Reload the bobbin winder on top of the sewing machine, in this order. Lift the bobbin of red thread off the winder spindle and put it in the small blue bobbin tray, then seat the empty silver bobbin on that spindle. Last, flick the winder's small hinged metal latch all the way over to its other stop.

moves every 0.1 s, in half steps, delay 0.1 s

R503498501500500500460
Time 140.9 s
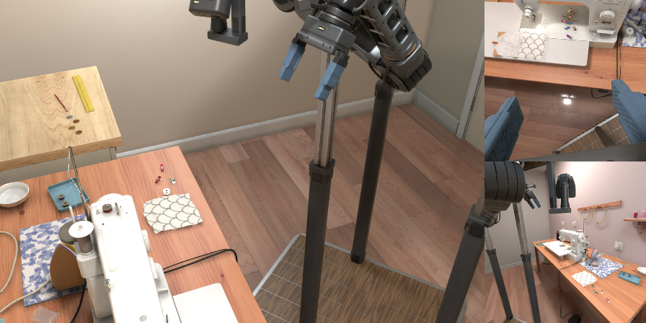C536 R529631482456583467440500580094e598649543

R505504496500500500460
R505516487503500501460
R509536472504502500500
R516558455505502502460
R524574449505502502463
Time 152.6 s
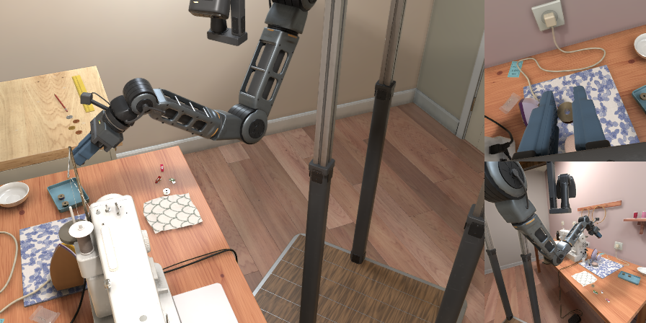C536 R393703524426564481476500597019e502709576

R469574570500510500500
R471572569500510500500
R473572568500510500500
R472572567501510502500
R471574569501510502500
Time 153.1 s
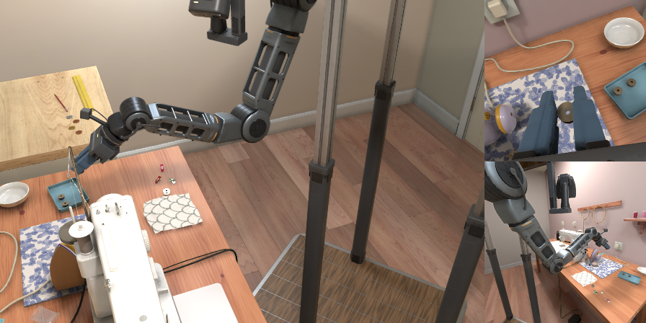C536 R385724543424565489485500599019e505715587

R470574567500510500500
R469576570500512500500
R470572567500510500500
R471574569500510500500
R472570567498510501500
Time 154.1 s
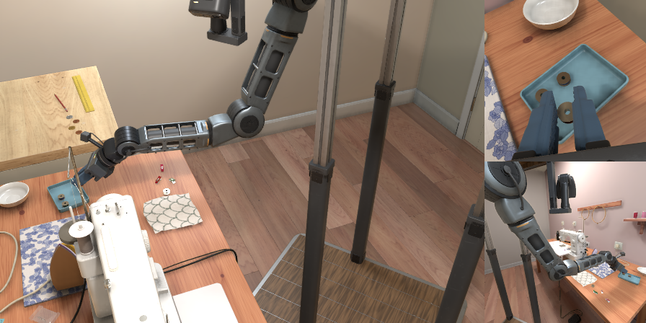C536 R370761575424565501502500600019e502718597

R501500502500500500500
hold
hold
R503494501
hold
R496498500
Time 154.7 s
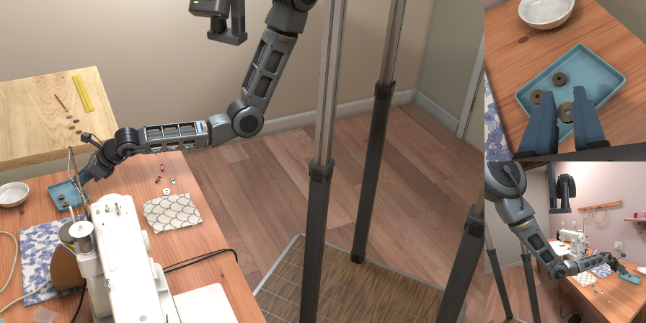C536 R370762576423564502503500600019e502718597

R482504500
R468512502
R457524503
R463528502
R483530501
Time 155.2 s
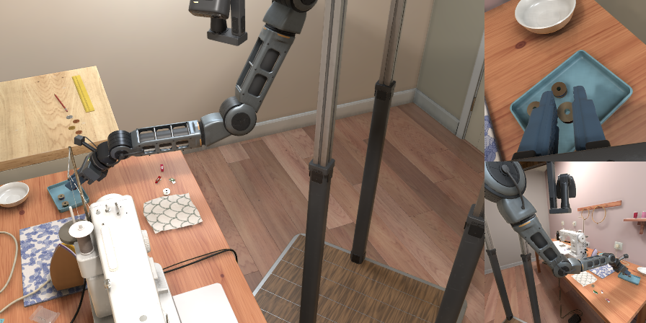C536 R363766576423564502502500600019e495714595

R500526500
R504520500
R503512501
hold
hold
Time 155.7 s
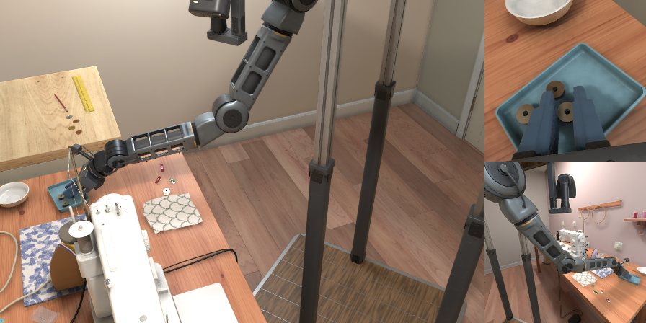C536 R361773576423564502502500600019e491712594

R503498501500500500510
hold
hold
hold
hold
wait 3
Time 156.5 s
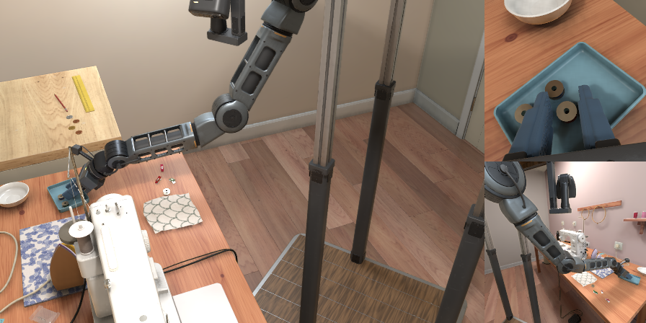C536 R361773576423564502502500600029e490712594

R506484499500500500504
R513468500
R527452500
R540446501500502500500
R557458499499510498500
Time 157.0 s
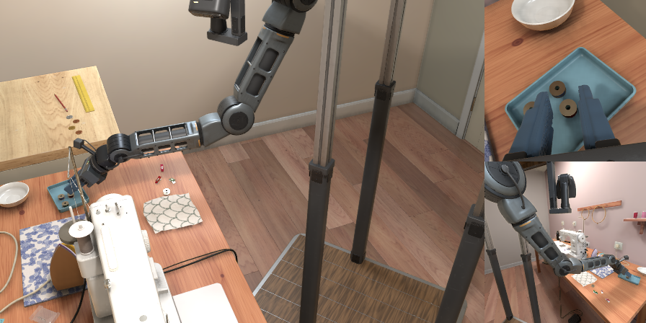C536 R364766576423564502503500600029e495714595

R572478503499520498500
R588492504499526498500
R599498504499528498500
R604502504499528498500
R606502503498528496500
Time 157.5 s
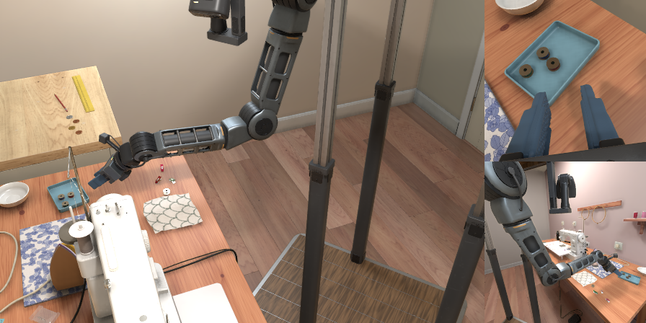C536 R384762577426566515520501598033e512722599

R607502502498528496500
R606502503498528496500
R606502503500528496500
R608502504500528496500
R607502502499528498500
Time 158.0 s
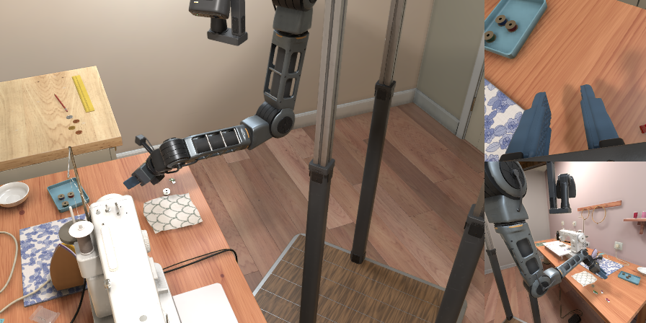C536 R412763577434568532544501590033e526726608

R604504504499528498500
R592502502500524496500
R574500502500520496500
R554500501499514498500
R536500501500510500500
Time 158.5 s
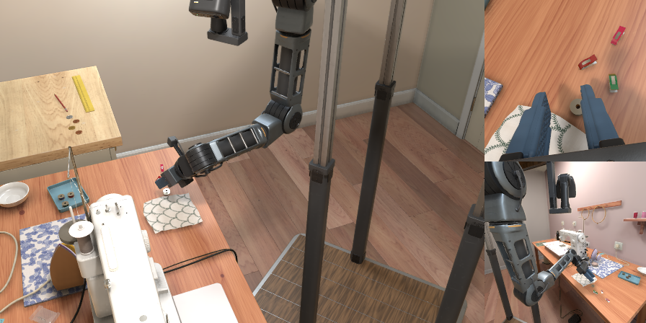C536 R437764578444569545563500578033e532727616

hold
R507498501
hold
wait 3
R500498500
R499498498
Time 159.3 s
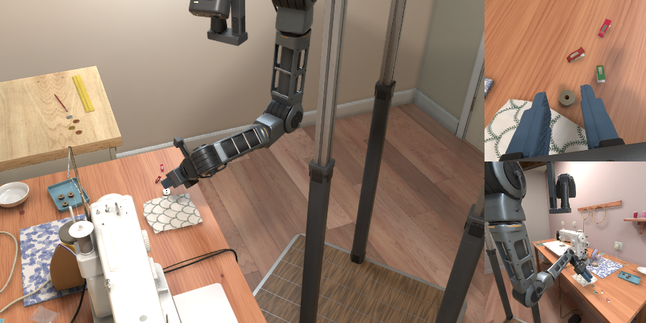C536 R442764578446569548566500575033e533727617

hold
hold
hold
R495510507
R488522512
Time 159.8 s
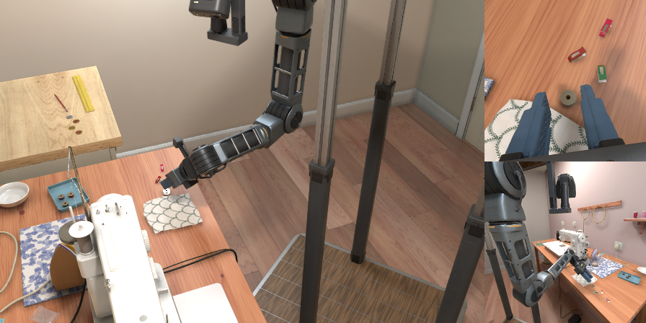C536 R441764578446569547566500575033e533727616

R484530517
R483532515
R485528511
R491518509
R496508506
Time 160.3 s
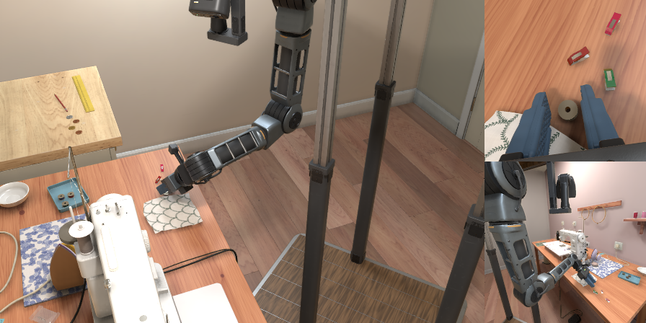C536 R437772581446569548566500575033e533727616

hold
hold
R504496498500500500466
hold
hold
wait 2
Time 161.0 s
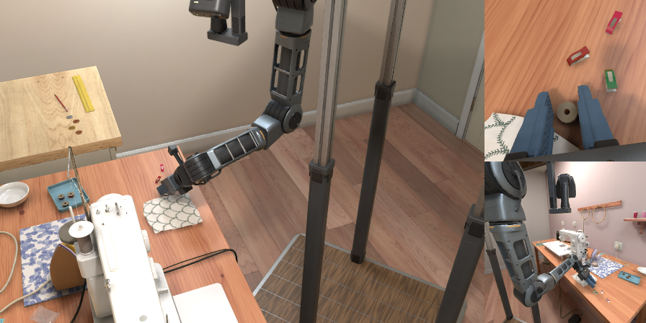C536 R436774582446569548566500575023e532727616

hold
hold
hold
R500482500
R502466499
R501444493
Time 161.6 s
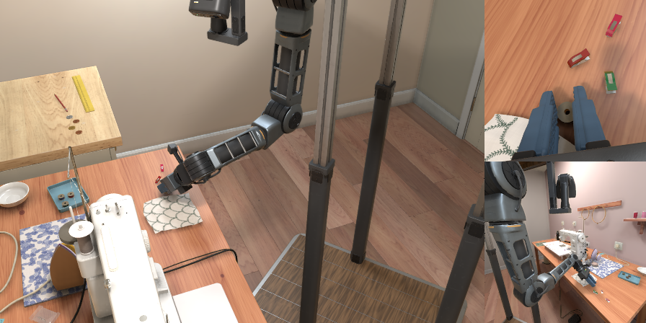C536 R436772582446569548566500575019e532727616

R501430484500498500500
R497428470501488502500
R494430459503478505500
R491424444501474506500
R490414434501472506500
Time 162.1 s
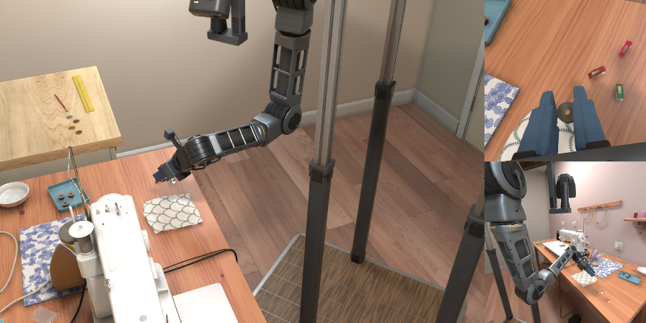C536 R435754574440568541557501582019e532727614

R490410429502470508500
R491410431502470508500
R491410431501470506500e491494462
R490408427499470507500e490492456
R493410426499470507500e487490455
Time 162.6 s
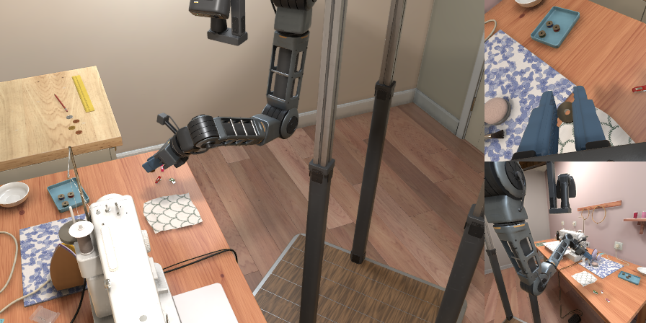C536 R431731555427564523532503595019e529726606

R491410431502470508500e485488454
R493410430502470508500
R493410430501470506500
R494412427499468507500
R495418425500466509500
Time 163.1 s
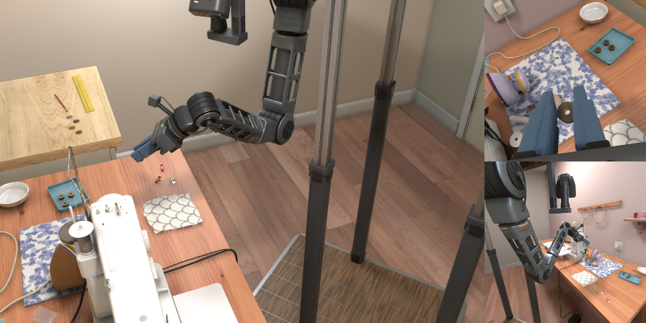C536 R428707535420560501504503600019e524722593

R497428424500464509500
R500438425502466508500
R504444416501470506500
R504452407500478504500
R505460400500482504500
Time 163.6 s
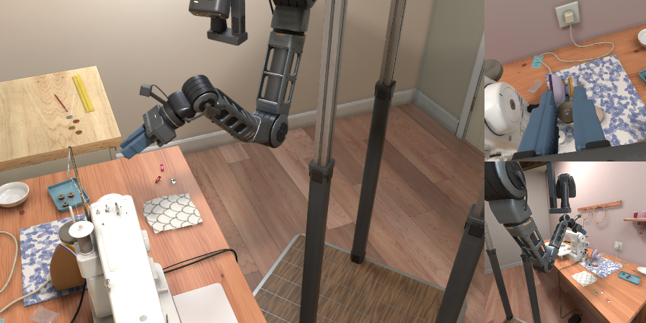C536 R427691515419555478475502597019e518717580

R510468391500482504500
R512482390499482503500
R513492394497482504500
R513498403500484504500e502476462
R514502418499486503500
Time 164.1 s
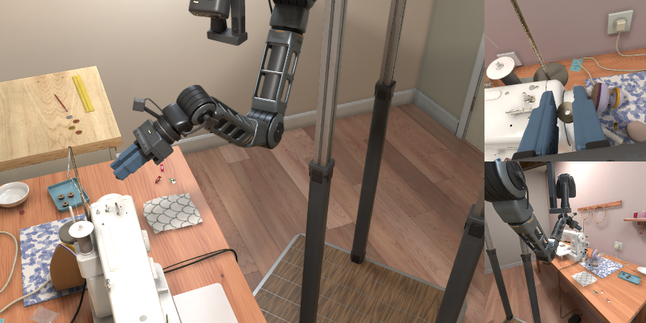C536 R429685484423552464458501591019e514708566

R511502444499490503500
R508500465499494503500
R506498484
hold
hold
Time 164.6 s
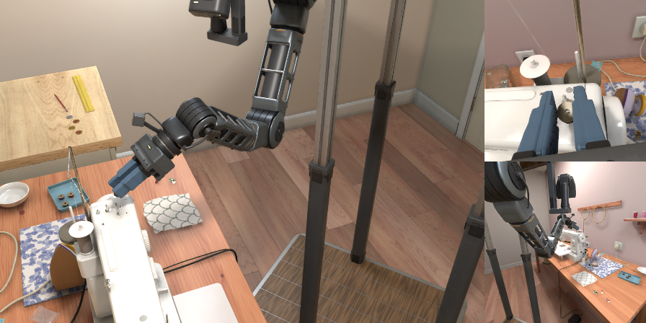C536 R430686472424551459453500588019e514704561

hold
hold
hold
R504496503
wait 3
R496500491
R487502482
R482504482
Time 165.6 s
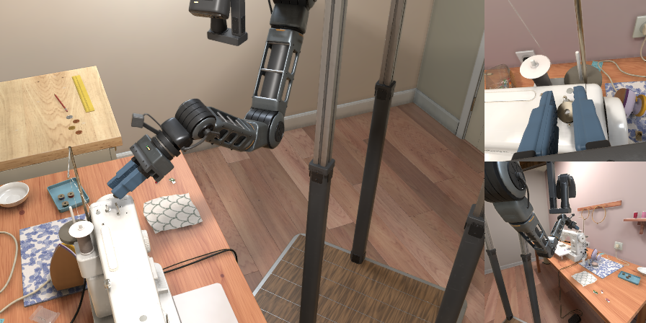C536 R429687471424551459453500588019e514704561

R483504488500498500500
R488506493
R493506495
R496504497
R497502499
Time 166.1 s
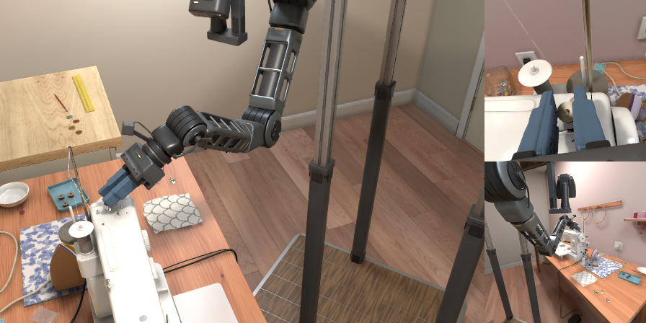C536 R425689469425551459452500588019e512702559

R497502499
hold
R497500499501500497500
R497500499502500495500
R499502498507500488500
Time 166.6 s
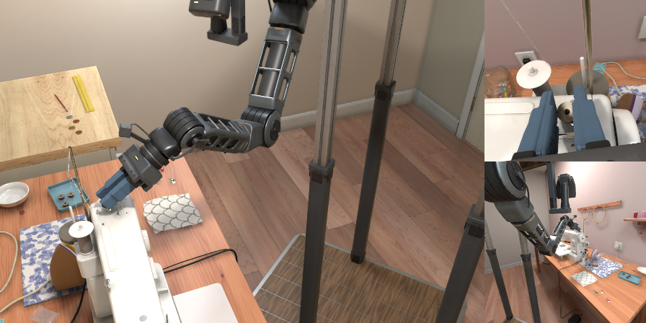C536 R424691468426552459452500588019e511701559

R499502498511500481500
R500504500512500479500
R503506501511500481500
R503508501507500488500
R503508501504500494500
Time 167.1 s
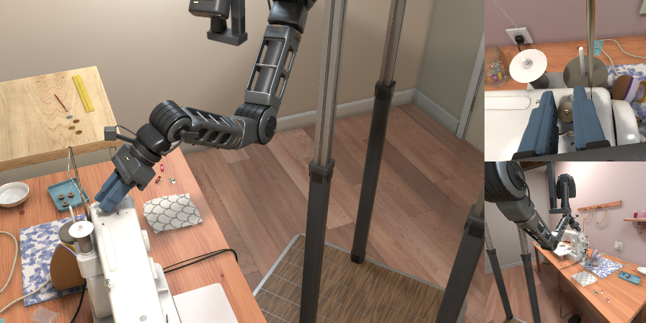C536 R423693468435568465452500588019e508695553

R503504501501500497500
hold
hold
R504498500500500500514
hold
hold
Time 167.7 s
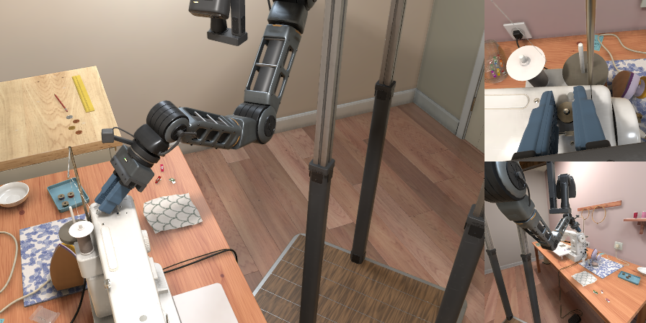C536 R423694468437569465452501588019e508694553

hold
hold
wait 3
R503496501
R504494503
R509488505
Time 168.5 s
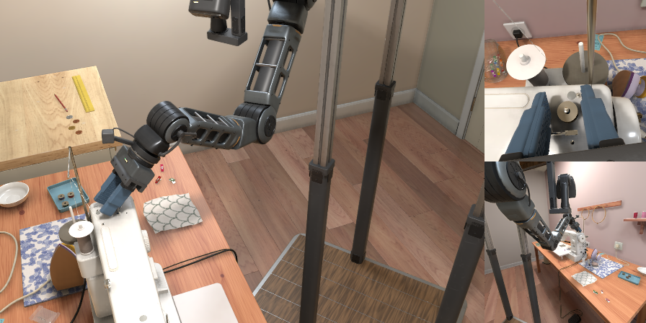C536 R423694468437569465452500588033e508694553

R516480506
R526474508
R533472509499500503500
R538480506496502506500
R543494502495502509500
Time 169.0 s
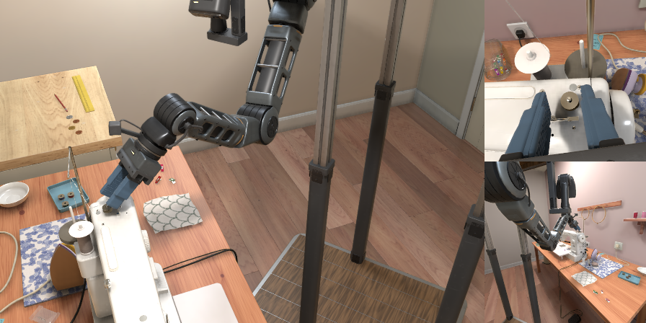C536 R428689469436569465452501588033e510695553

R538508500497500508500
R527514500
R516518501
R506518499
R476510492
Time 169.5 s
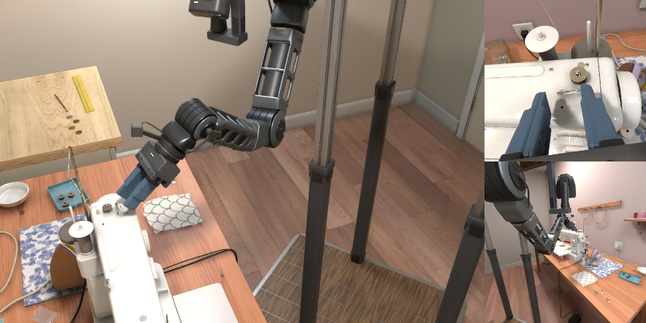C536 R436692469433564463452500588033e515701556

R452500483
R463496487
hold
R497496499
hold
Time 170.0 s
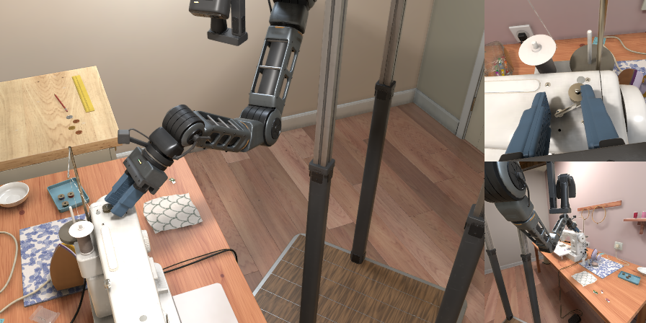C536 R429694467433565464452500588033e511698554

R500496500499500503526
R509490505
R521482512
R535462519
R543444524
R544436523
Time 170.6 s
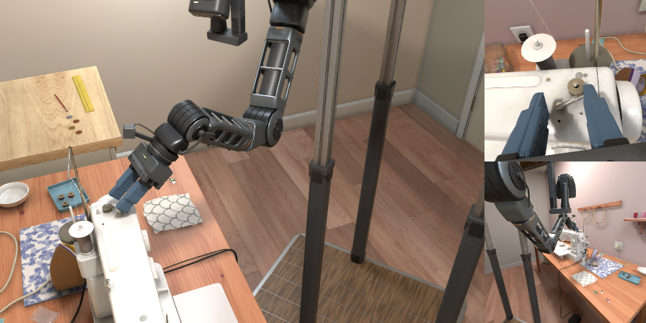C536 R433690469433564464453500588042e513699555

R541438520
R532450516
R521468512
R512484506
hold
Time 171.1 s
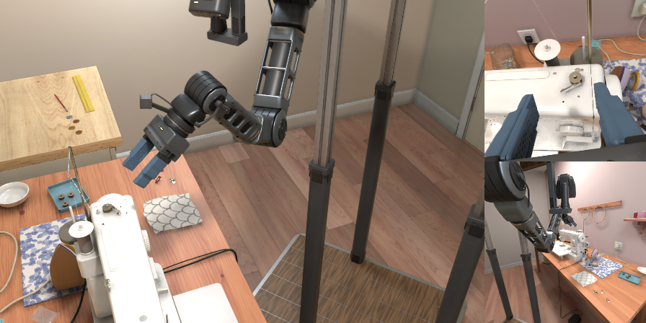C536 R441677473433564464452500588059e515698553

hold
hold
hold
hold
hold
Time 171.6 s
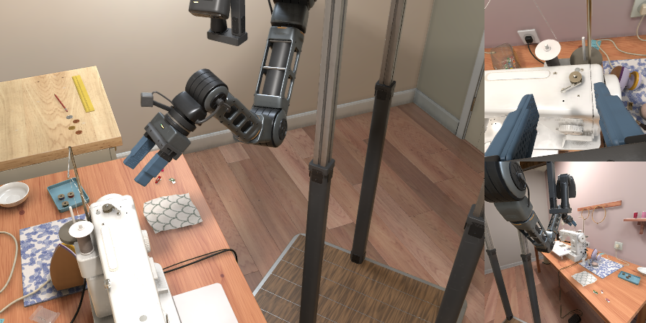C536 R442676474433564464452500588059e515698553

hold
hold
hold
hold
hold
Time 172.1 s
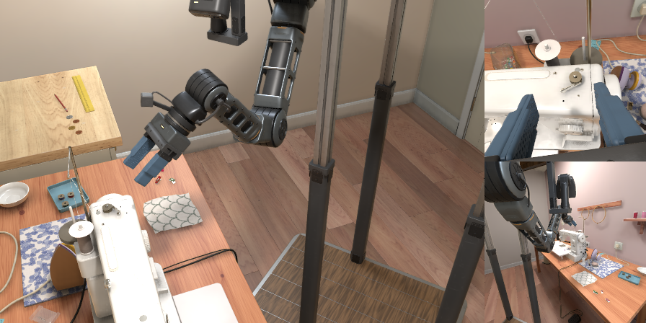C536 R442676474433564464453500588059e515698553

done
